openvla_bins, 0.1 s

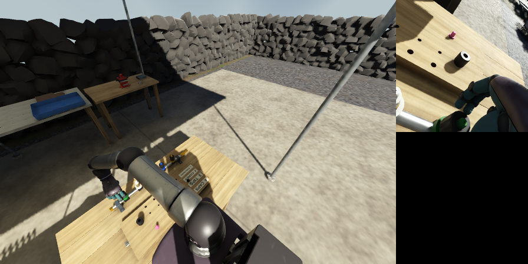R -460 371 796, 2 74 68, 62 52 -58, 43, tips 15 18 124, 24 76 125, 7 76 125, -10 40 66, -21 40 59. Base. Camera 886, 0 -74 -68

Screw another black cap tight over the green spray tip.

128 128 128 128 128 128 116 128 128 128 128 128 128 128 128 128 128 128 128 128 128 128 128 128 128
